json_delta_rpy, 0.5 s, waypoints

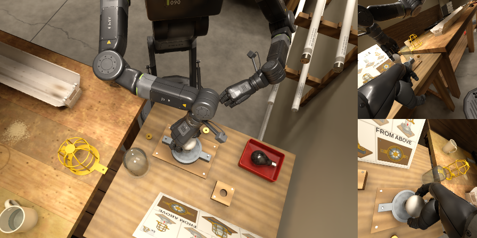R 520 -60 112, -10 24 -97, 38 -89 -26, 64, tips 15 7 124, 24 87 126, 7 87 126, -10 40 60, -22 40 54. L 347 122 58, -6 -35 -94, -36 88 -31, 27, tips 15 -18 124, 16 -76 125, 6 -44 74, -10 -40 66, -22 -39 60. Base. Camera 789 -173 947, -39 10 -91, 17 99 4

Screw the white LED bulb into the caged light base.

{"right": {"position": {"x": 0.8, "y": -0.4, "z": -0.4}, "rotation": {"roll": 0.2, "pitch": -0.1, "yaw": 26.0}, "thumb": {"thumb_x": 0.0, "thumb_y": -0.2, "thumb_z": 0.0}, "index": {"index_x": 0.0, "index_y": -0.4, "index_z": 0.0}, "middle": {"middle_x": 0.0, "middle_y": -0.6, "middle_z": 0.0}, "ring": {"ring_x": 0.0, "ring_y": -0.3, "ring_z": 6.1}, "little": {"little_x": -0.4, "little_y": -0.3, "little_z": 4.5}}, "left": {"position": {"x": 0.0, "y": -0.2, "z": 0.1}, "rotation": {"roll": 0.1, "pitch": -0.1, "yaw": 0.0}, "grip": 0.29, "index": {"index_x": 0.3, "index_y": 0.1, "index_z": 0.0}, "middle": {"middle_x": 0.0, "middle_y": -0.4, "middle_z": 0.1}, "ring": {"ring_x": 0.0, "ring_y": 0.0, "ring_z": 0.2}, "little": {"little_x": 0.6, "little_y": -0.1, "little_z": -0.6}}, "base": {"forward": 0.0, "left": -0.1, "turn_left": 0.0}}
